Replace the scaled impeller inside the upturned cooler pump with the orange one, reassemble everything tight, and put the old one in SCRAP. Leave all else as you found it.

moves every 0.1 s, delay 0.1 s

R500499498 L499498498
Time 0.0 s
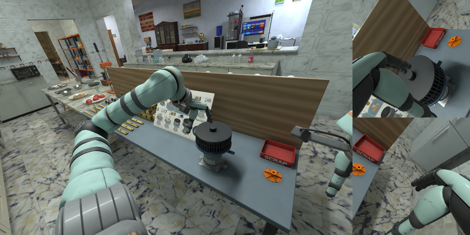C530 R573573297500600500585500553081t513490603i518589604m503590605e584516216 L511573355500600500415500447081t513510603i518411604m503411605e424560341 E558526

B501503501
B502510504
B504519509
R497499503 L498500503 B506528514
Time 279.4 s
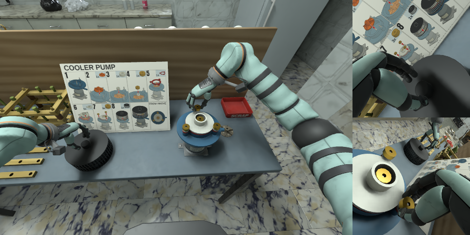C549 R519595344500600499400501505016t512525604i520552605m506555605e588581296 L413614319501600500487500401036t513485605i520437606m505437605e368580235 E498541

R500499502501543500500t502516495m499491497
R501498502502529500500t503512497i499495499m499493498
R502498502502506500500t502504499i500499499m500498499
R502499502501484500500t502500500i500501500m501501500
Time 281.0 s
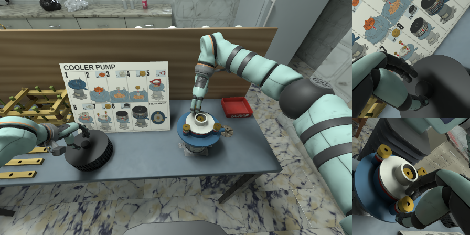C549 R519595344499600500462500408033t512517604i520563605m505562605e567552308 L413614318501600500487500401036t513485605i520437606m505437605e368580235 E498541

hold
Rt500502500i499498500m500497500
Rt500508500i500492500m500492500
Rt500506500i500493500m500494500
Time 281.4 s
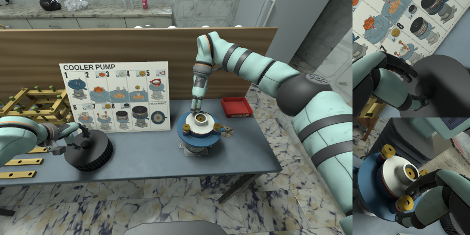C549 R519595344500600500463500407031t513518604i520562605m505561605e567551308 L413614318501600500487500401036t513485605i520437606m505437605e369580234 E498541

Rt501511498i499494499m500495498
Rt500500501i500498500m500498500
Rt500502500i500497500m500498500
Rt502519493i499489497m500490497
R502499499t504536482i497481493m499483492
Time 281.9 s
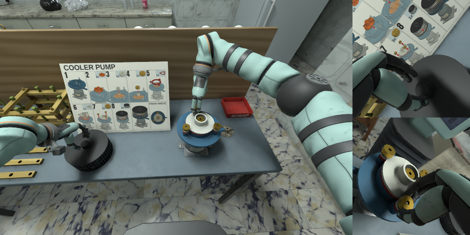C549 R519595344500600500463500407019t513523604i520556606m505555605e567552308 L413614318501600500487500401036t513485605i520437606m505437605e369580234 E498541

R502499499500502500500t506540476i496478490m499480489
R501499499500511500500i496478490
R501499498500523500500t507539476i498475489m500480489
R501499498501537500500t507539476i503474489m501481490e528533490
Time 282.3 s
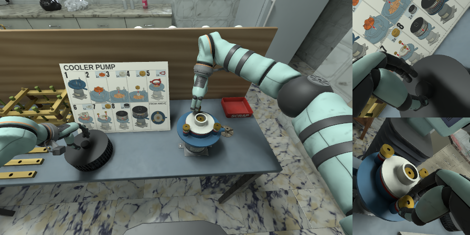C549 R519595344500600500452500412015t511526604i513555605m503552604e571555307 L413614318501600500487500401036t513485605i520437606m505437605e369580234 E498541

R501499499500549500500i502475490
R502499498500554501500t509536480i497480492m500484492
R502499497500554501500t510529486i496484494m502492497
R502499498500555501500t513522491i497488496m503495498e520538479
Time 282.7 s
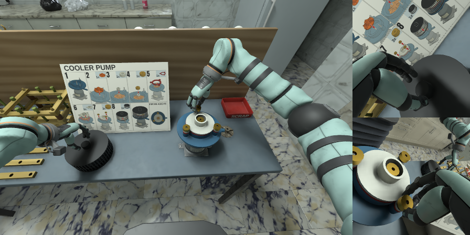C549 R518595344500600500403501476008t503530602i519553605m501548603e585573299 L413614319501600500487500401036t513485605i520437606m505437605e368581234 E498541

R501498499500551501500t516517494i500489496m504496498
R502497496500531501500t511510497i499492497m501497498
R501497495500511501500t510504500i498494499m501500500
Rt510500501i498495499m500501501
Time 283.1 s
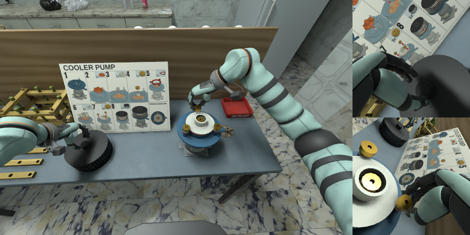C549 R519595344499600500403499524005t503533601i522554605m505548603e589582293 L413614318501600500487500401036t513485605i520437606m505437605e368580233 E498541

hold
R501498496500501499500t510500501i498496499m500501500
R501498496500510499500t510500501
R501498495500520500500t510501500i498495498m500500499
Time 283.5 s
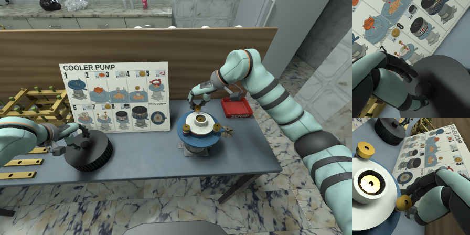C549 R519595344500600500404500528008t503531602i521555606m505549604e589582293 L413614318501600500487500401036t513485605i520437606m505437605e369580234 E498541

R501498495500524500500t510505499i498493498m500498499
R500498496500523500500t510508498i499492498m500497499
R499498496500514500500t508504500i499496499m500500499
R499498496t508494502i500503500m500507501
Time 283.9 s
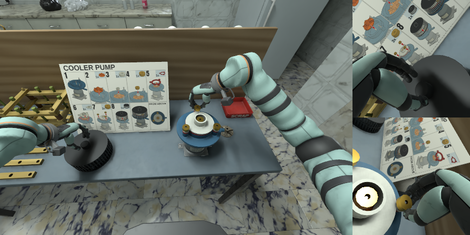C549 R519595344499600500419499559010t504530602i520554605m505551604e590585291 L413614318501600500487500401036t513485605i520437606m505437605e368580234 E498541

Rt508487503i500508500m500512502
Rt509486502i500509500
Rt508489501
Rt502496500i500503500
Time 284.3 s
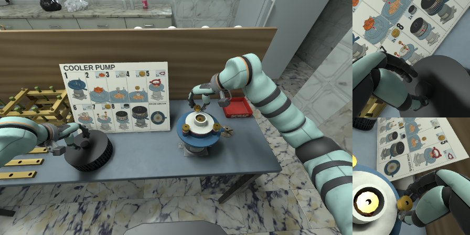C549 R519595344499600500419499559031t512518605i520562606m505561606e590585292 L413614319501600500487500401036t513485605i520437606m505437605e368581235 E498541

hold
Rt499501500i500499500
Rt499501500
R502498499
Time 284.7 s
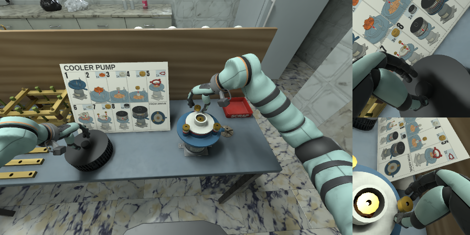C549 R519595344499600500419499559035t513515605i520563606m505562606e590585292 L413614319501600500487500401036t513485605i520437606m505437605e368581235 E498541

hold
R501499499
hold
hold
R501490499500498500500
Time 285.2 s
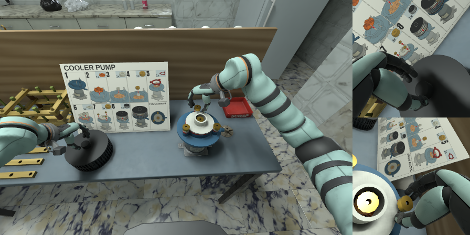C549 R519595344499600500419499559034t513516605i520562606m505562606e590585292 L413614319501600500487500401036t513485605i520437606m505437605e369581235 E498541

R500482498500492500500
R497481493500476500500
R495483487500461500500
R492489482501455500500e492484511
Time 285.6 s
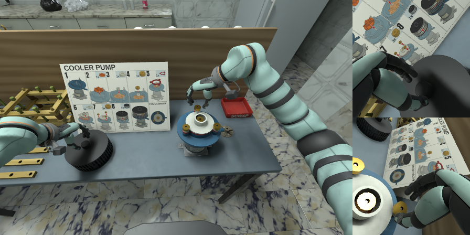C549 R518588341500600500404500528034t513516605i520562606m505562606e590578296 L413614319501600500487500401036t513485605i520437606m505437605e368581235 E498541

R490496479500454500500e488486512
R489498477500454500500e486483513
R489498477500454500500e484479513
R490498477500453500500e481476514
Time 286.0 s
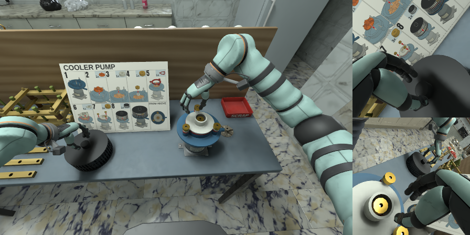C549 R513587332500600500409500459034t513516605i520562606m505562606e584570301 L413614319501600500487500401036t513485605i520437606m505437605e368580235 E498541

R490499477500453500500
R490501478500454500500
R491504480500456500500
R494507486500463500500
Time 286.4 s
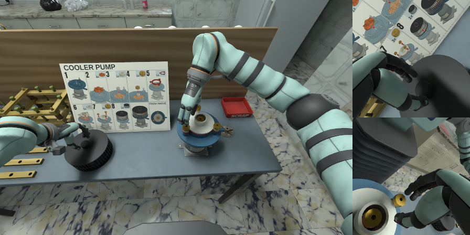C549 R508588322500600500458500409034t513516605i520562606m505562606e574559306 L413614319501600500487500401036t513485605i520437606m505437605e369580234 E498541

R498509493500474501500
R500506497500486501500
hold
hold
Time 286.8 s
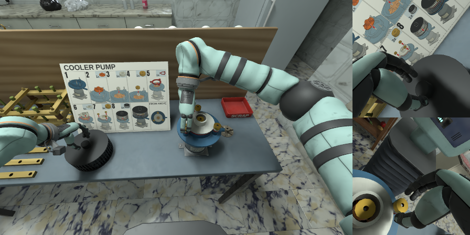C549 R507591321499600500482499402034t513516605i520562606m505562606e570555308 L413614319501600500487500401036t513485605i520437606m505437605e369580235 E498541

hold
hold
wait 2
R501498498
hold
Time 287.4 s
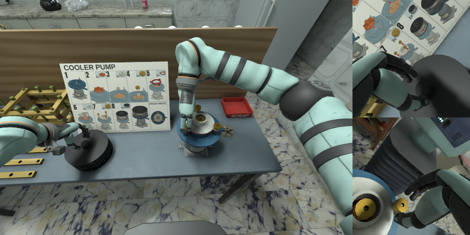C549 R507591321499600500481500402034t513516605i520562606m505562606e570555308 L413614319501600500487500401036t513485605i520437606m505437605e369580235 E498541

hold
hold
R501503498
R501507498500500499500
R501507498
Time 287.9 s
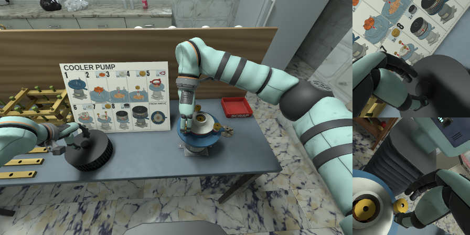C549 R507592321500600500481500402034t513516605i520562606m505562606e570556307 L413614319501600500487500401036t513485605i520437606m505437605e369580235 E498541

R501506498
R501503498
R501500499
hold
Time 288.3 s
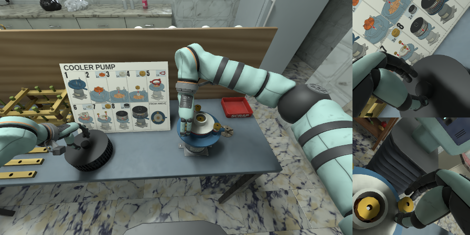C549 R507595320500600500481500402034t513516605i520562606m505562606e570557307 L413614319501600500487500401036t513485605i520437606m505437605e369580235 E498541

Rt500506500i500494500m500494500
Rt500512500i500489500
Ri500494500m500494500
Rt500505500i500494500m500494500
Rt500508497i499495498m500495498
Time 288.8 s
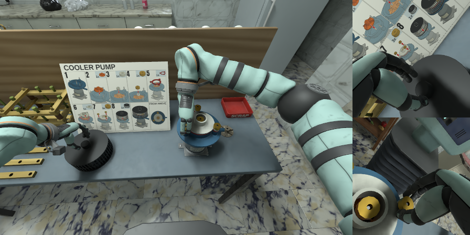C549 R507595321500600500481500402020t513523605i520555606m505556606e570557307 L413614319501600500487500401036t513485605i520437606m505437605e369580234 E498541

Rt502524490i498486495m499488494
Rt505537480i497481491m499483490
Rt505538480i497481492m499483491
R501498498500506500500t505539477i496480491m499482490
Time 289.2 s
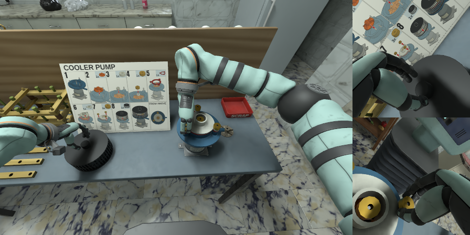C549 R507595320500600500481500402015t514525604i522552605m505553604e570557307 L413614318501600500487500401036t513485605i520437606m505437605e368580234 E498541

R501498498500517500500t504538478m499482491
R501498498500530500500t503535481i493484493m500484492e517529491
R501498497500544500500t503530485i491487494m503490495
R500498496501552500500t505524489i492488495m504493497
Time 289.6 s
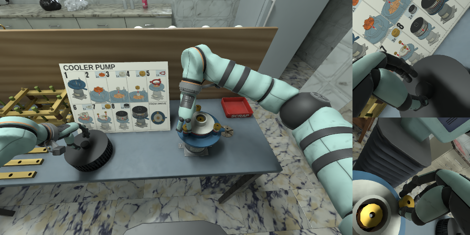C549 R507595320501600500449500414011t510527603i523551605m501551603e577568303 L413614318501600500487500401036t513485605i520437606m505437605e368580234 E498541

R499498497500554500500t507521492i496489496m503492497
R499498499500554501500t510520492m502492497e517538478
R500498499500555501500t511519493i497490496
R500498500500543501500t511518494i497490497m501493498
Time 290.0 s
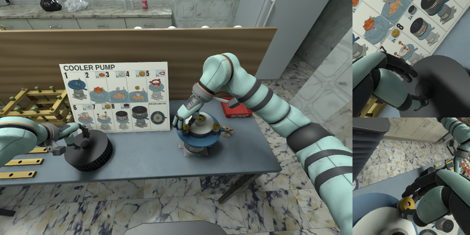C549 R507595321501600500401501488014t506526603i521552605m505554604e586584294 L413614319501600500487500401036t513485605i520437606m505437605e368580235 E498541

R500498499500520501500t512519494i497489496m500492497
Rt514521492i497488495m499491496
R501498499500501500500
Rt516521492i497489496
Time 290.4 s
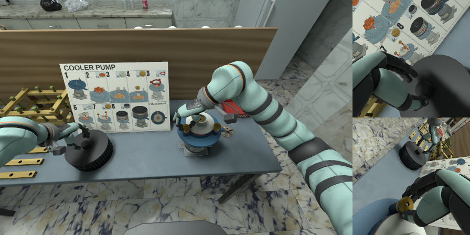C549 R507595321500600500400500505014t505526603i521551605m505553604e587586293 L413614319501600500487500401036t513485605i520437606m505437605e368580234 E498541

R501498498500507500500t516524490i497487495m500490496
R502498498500517500500t517526488i497486494
R502498498500523500500t517526488m500489495
R501498497500525499500t518525489i496485494
